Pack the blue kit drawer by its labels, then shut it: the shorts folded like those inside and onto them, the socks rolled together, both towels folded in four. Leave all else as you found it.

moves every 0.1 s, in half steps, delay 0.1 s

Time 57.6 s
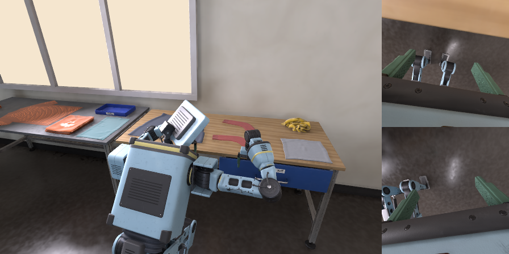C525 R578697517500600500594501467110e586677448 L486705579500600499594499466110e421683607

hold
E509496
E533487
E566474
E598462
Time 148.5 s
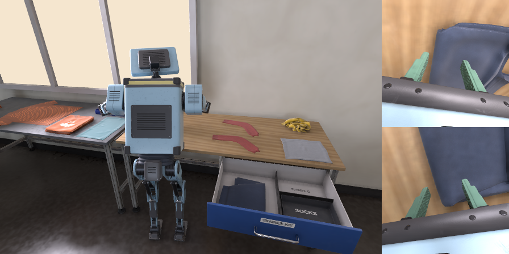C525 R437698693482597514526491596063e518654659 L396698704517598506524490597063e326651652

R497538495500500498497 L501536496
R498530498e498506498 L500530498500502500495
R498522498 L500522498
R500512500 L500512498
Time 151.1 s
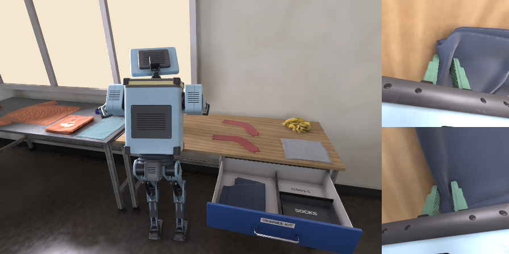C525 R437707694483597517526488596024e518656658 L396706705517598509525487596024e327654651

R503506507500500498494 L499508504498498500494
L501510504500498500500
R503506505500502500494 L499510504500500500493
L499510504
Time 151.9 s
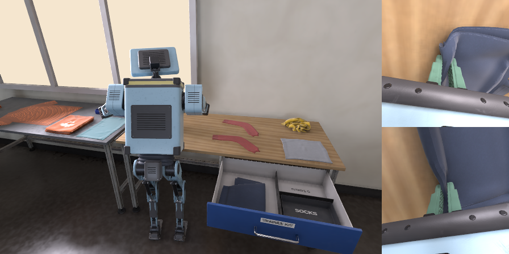C525 R437706695483597518526486596009e517656658 L397706706519598510524485596012e327654651

L499512506500500500494
R505510505
hold
hold
hold
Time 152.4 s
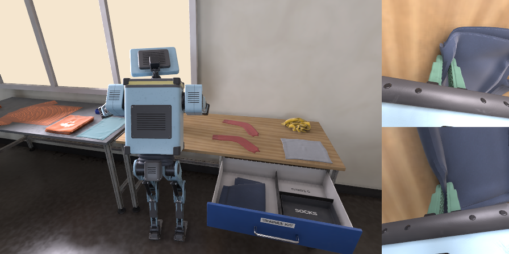C525 R437706695484597520527485595008e517656658 L397706706519598511524485596012e327654651

R505502505498500498500 L499504504
R505494505 L499496504498498502500
R506488503498498500500 L499488504
R504480501 L500480502498498502495
R504472501498498500500 L500472502
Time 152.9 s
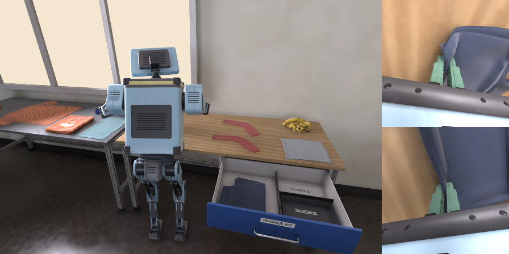C525 R437705696484597519526486596007e518655659 L397704707518598510524486596009e327653651

R504468501498498500500 L502466500498498500500
R504464499498496500500 L502462498498496500500
R504460499496496499500 L502460498498496502500
R504456499496496499500 L503456494498496502500
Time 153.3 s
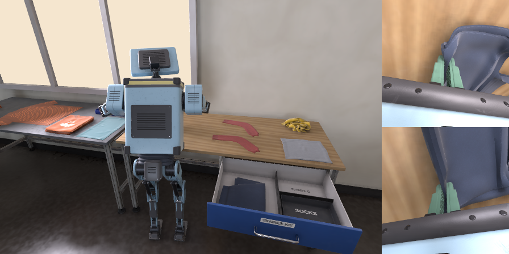C525 R438696696483597517523488596007e519651661 L397696707518598509521487597007e327650654

R507452497498496500500 L505452493496496501500
R509450495498496500500 L506450491
R509450494496496499500 L508450487496496499500
R510450492496496501500e508472510 L508450487496496501500
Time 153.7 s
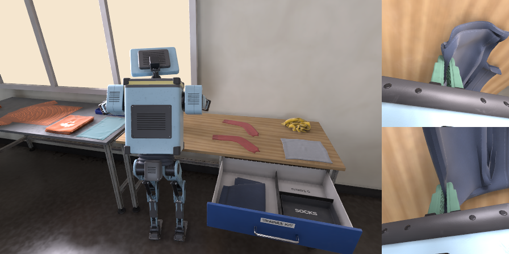C525 R440686695483597514521490597007e520646663 L399685705517598507519490598007e328646656

R510450492496496501500 L509450485498496502500
R510450492496496499500 L509452483498496502500
R510450490498496500500 L507452481496496501500
R510452490498494500500 L509452481496496499500e504474513
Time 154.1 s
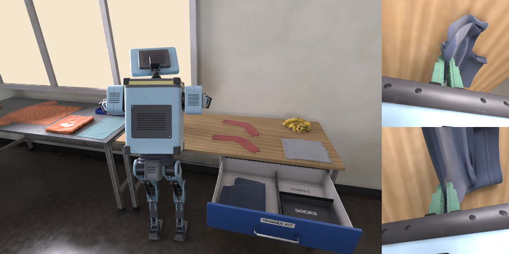C525 R441676694482598511518492598007e521642664 L400675702516598506516492598007e329644658

R512450490496494501500 L509452481496496499500e500462514
R512450488496496501500 L508452479496496501500e496456513
R511452486496496499500e511462508 L508454479496496501500e496454513
R509452485496496499500e513450508 L508452479e496452511
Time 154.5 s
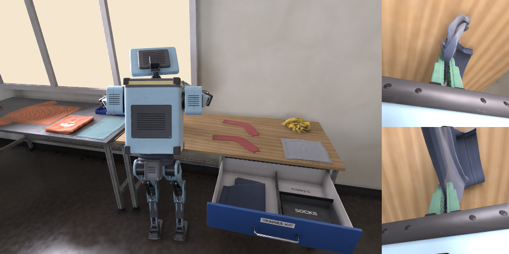C525 R444665691481598508515494599007e523637665 L402664697516599503514494599007e329636661

R509450485496496499500e511456506 L508452477496496499500e498454510
R509450485498494500500e511456504 L508454479496496501500e500462510
R509454485498494500500e513452504 L505456481496496501500e503464509
R506456487496496501500e508460503 L505458481e499460506
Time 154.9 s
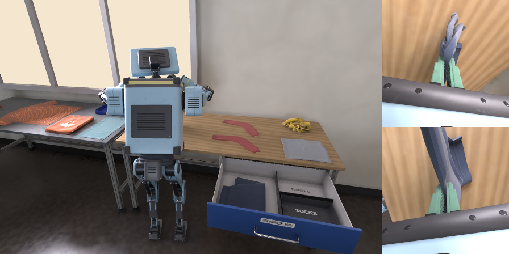C525 R446652688481598505511497599007e527623667 L404653692515599501511497599007e328624664

R504458489e502472502 L503460482498496500500e499464504
R502462488498496500500e504466501 L502464486e500464502
R502468490498496500500e506458499 L502468488498498502500e498462502
R501472492498498500500e504468501 L500470490496498501500e500470500
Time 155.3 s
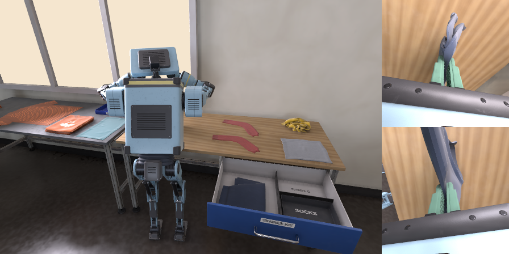C525 R447644685480598503508499600007e528616667 L405644688515599500508498600007e328616665

R501476492498498500500e500482500 L499474492
R499478494498498500500 L499480496498498500500
R499482496498498500500 L498484498
R500490498 L498490498
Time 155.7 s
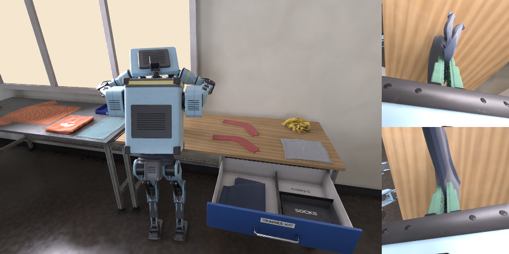C525 R447639684480598501507500600007e527613667 L405639687515599499507500600007e328613665

hold
hold
L500500500
hold
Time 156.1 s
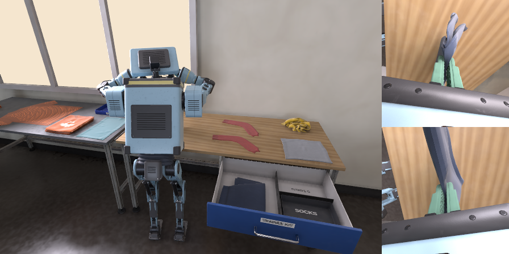C525 R447638684480598501507501600007e527612667 L405638686515599499507500600007e328613665

hold
hold
hold
hold
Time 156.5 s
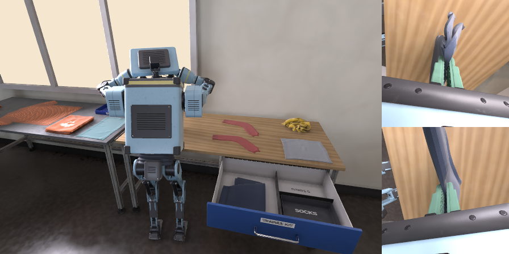C525 R447638684480598501507501600007e527612667 L405638686515599499507500600007e328613665

hold
hold
hold
hold
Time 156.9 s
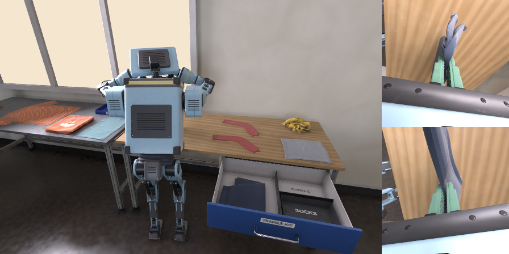C525 R447638684480598501507501600007e527612667 L405638686515599499507500600007e328613665

hold
hold
hold
hold
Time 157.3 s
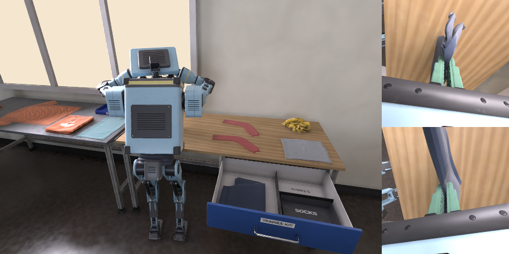C525 R447638684480598501507501600007e527612667 L405638686515599499507500600007e328613665

hold
hold
hold
hold
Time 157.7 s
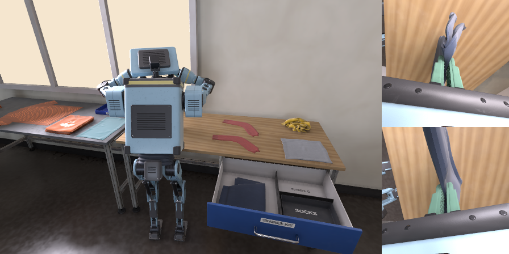C525 R447638684480598501507501600007e527612667 L405638686515599499507500600007e328613665

hold
hold
hold
hold
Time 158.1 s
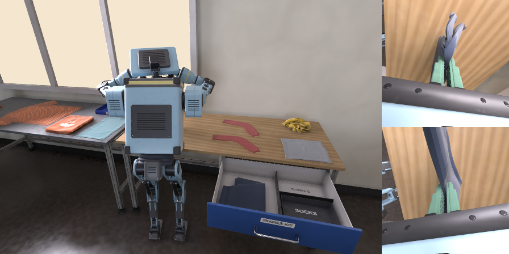C525 R447638684480598501507501600007e527612667 L405638686515599499507500600007e328613665

hold
hold
hold
hold
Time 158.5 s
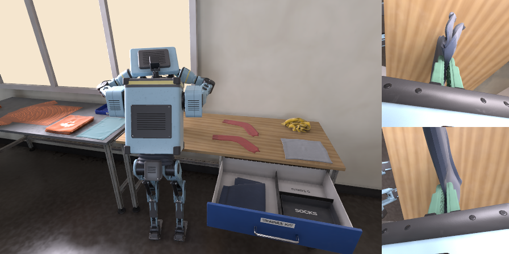C525 R447638684480598501507501600007e527612667 L405638686515599499507500600007e328613665

hold
hold
hold
hold
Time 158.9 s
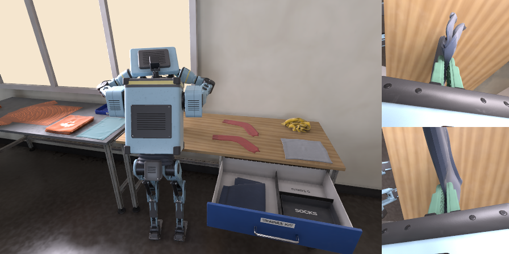C525 R447638684480598501507501600007e527612667 L405638686515599499507500600007e328613665

hold
hold
hold
hold
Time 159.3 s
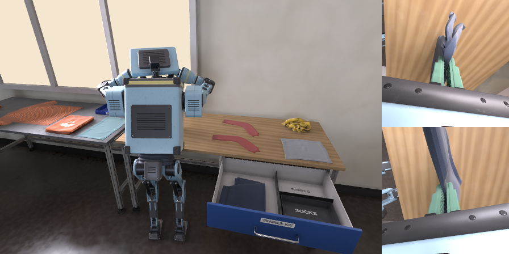C525 R447638684480598501507501600007e527612667 L405638686515599499507500600007e328613665

hold
hold
hold
B500499499
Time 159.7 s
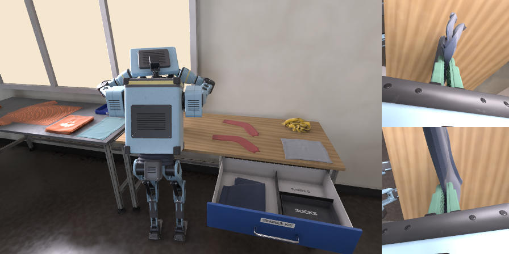C525 R447638684480598501507501600007e527612667 L405638686515599499507500600007e328613665

B500498495
B500497488
B499496482
B499495476
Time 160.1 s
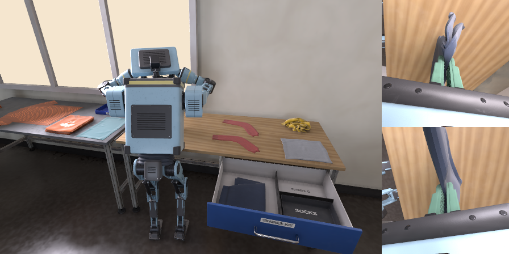C525 R450638683480598501509501600007e531612664 L409638687515599498510500600007e332613668

B499493471
B499492465
B499490460
B498489455
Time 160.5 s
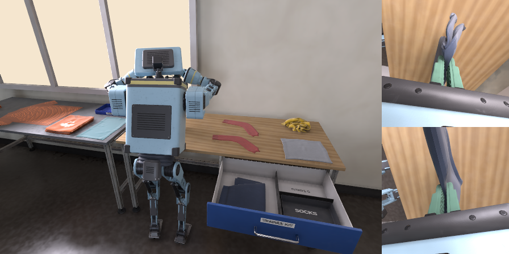C525 R463638681480598503519501598007e543612653 L422638689515599497519500598007e346613678

B498488450
B498487445
B498486440
B497485436
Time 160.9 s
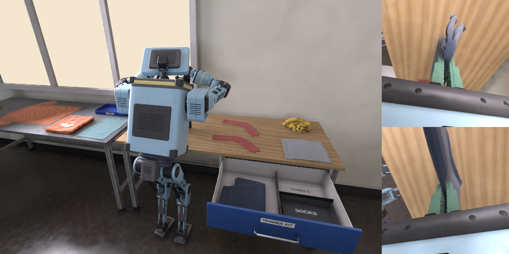C525 R482638675481598506532500595007e555612639 L442638689514599495532500595007e362613688

B497484433
B497483430
B497482426
B497482423
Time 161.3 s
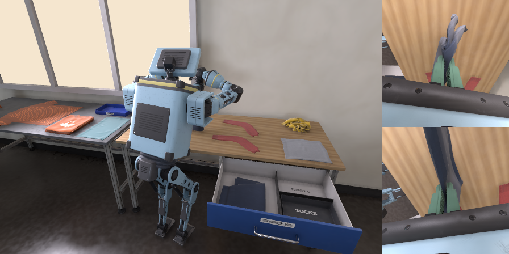C525 R511638660483598510553500585007e576612603 L476638682513599491554500584007e402613701

B496481421
B496481420
B496481418
B496481417
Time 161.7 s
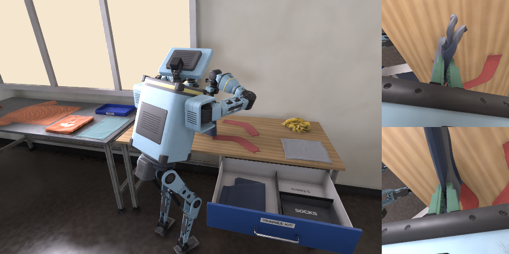C525 R537638637486598514572501569007e585612565 L508638667510599489573501569007e442613703

B496480417
B497480417
B497480417
B496480418
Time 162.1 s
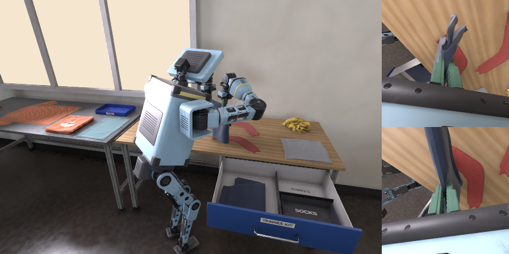C525 R557638607490598517588501548007e585612525 L537638643507599486588501548007e482613695

B496481419
B496482420
B497482422
B497482425
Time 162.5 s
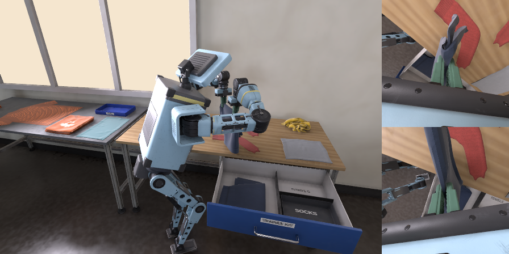C525 R567638578494598519596501528007e579612497 L556638618504599485596501527007e509613683

B497483428
B497483432
B497484435
B498486439
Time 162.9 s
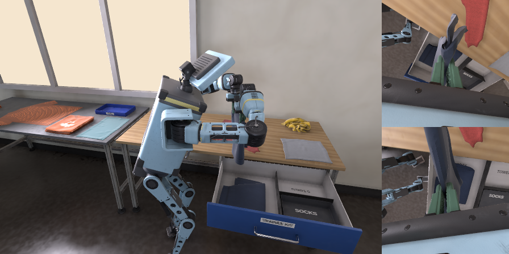C525 R571638547498598520600501505007e564612465 L569638588500599485600501505007e538613662

B498487443
B498487447
B498488452
B498490458
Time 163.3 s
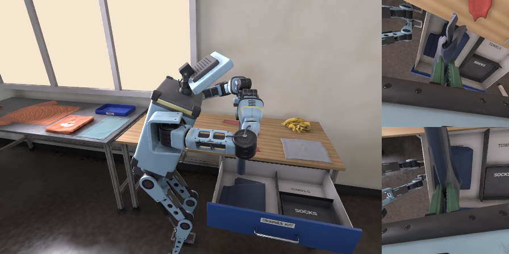C525 R569638519502598520599501486007e544612438 L575638560497599485599501485007e561613636

B499491463
B499493468
B499494474
B499495480
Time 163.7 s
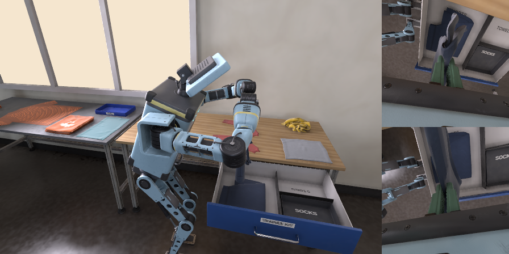C525 R565638506504598520597501476007e535612430 L575638546496599485597500475007e568613626

B500496486
B500498491
hold
hold
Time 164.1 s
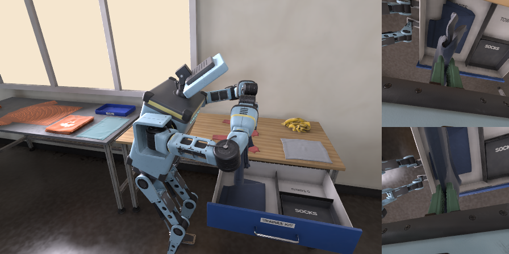C525 R563638499505598519596501471007e529612425 L575638539495599486596500471007e572613619

hold
hold
hold
hold
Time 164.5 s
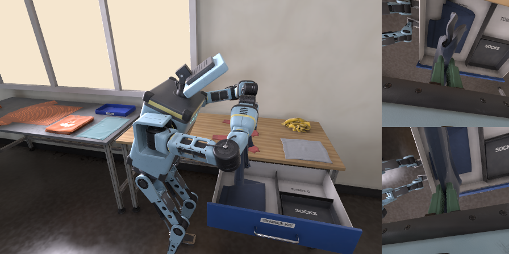C525 R563638499505598519596501471007e529612425 L575638539495599485596500471007e572613619

hold
hold
hold
E497501
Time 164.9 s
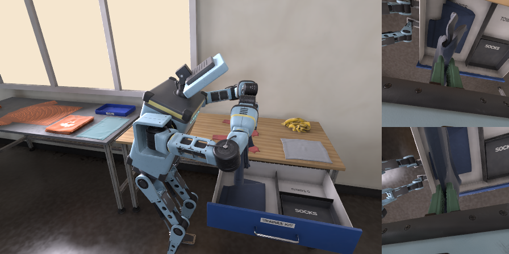C525 R563638499505598519596501471007e529612425 L575638539495599485596500471007e572613619

E482504
E459509
E444512
E448510
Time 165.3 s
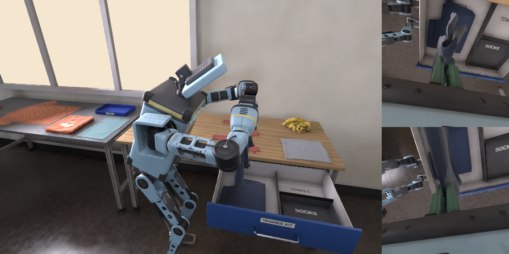C525 R563638499505598519596501471007e529612425 L575638539495599485596500471007e572613619

hold
hold
hold
hold
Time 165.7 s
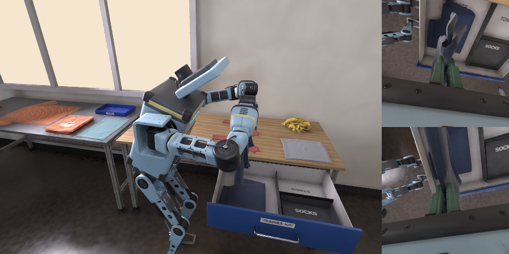C525 R563638499505598519596501471007e529612425 L575638539495599485596500471007e572613619

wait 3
R500504500 L500504500
R500514500e507526502 L500514500e505524494
R500528500501500502500e512552505 L500528500501500502500e512548490
R502540499e516566505 L500540500e513562490
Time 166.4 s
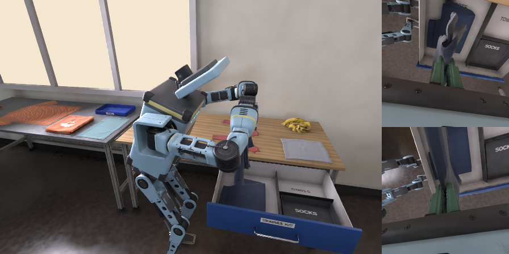C525 R563639499505598519596500471007e530615425 L575640539495599485596500471007e572615619

R502544499e516566503 L502544499e513564490
R500552500e513570502 L500552500e512570492
R497546499e511564503 L498548501e510564493
R500538500e511554503 L500540500e508554493
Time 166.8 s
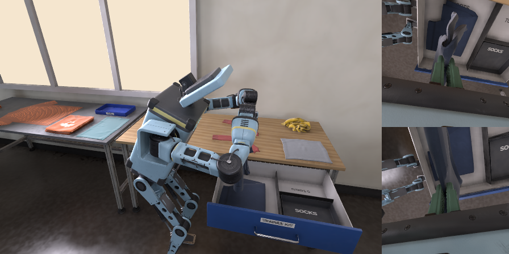C525 R563652499504598520596502471007e533634426 L575652539494599486596501471007e575633616

R500536500e509550503 L500536500e508550493
R498538501e509548503 L500536500e508548493
R500538500e509548501 L500536500e508548493
R499540498e507550502 L498540501e506552494
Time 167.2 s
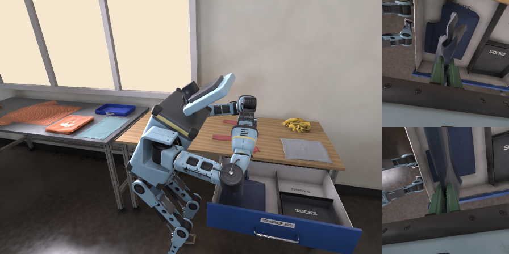C525 R563661499504598520596501471007e536645427 L576661539494599486596501471007e577644615

R499534498e507546502 L500536500e506546494
R500536500e507544502 L500536500e507544496
R500540500e507548502 L500540500e507548496
R500540500e508550504 L500540500e506552494
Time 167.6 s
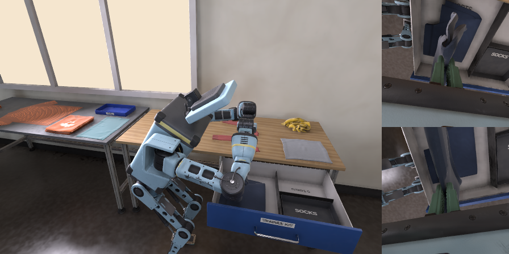C525 R563668499504598520596501471007e537653427 L575668539494599486596501471007e578652614

R500538500e508548504 L500538500e506550494
R500530500e508542504 L501532502e506544494
R500520500e508532504 L500520500499500498500e508534491
R498508501499500498500e505516503 L498506501e505518494
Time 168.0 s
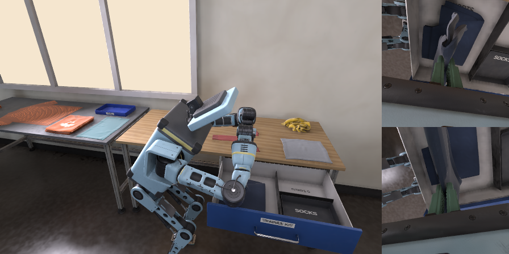C525 R563677499504598520596501471007e539665428 L576677539494599485596501471007e580665612

R497500499
hold
hold
hold
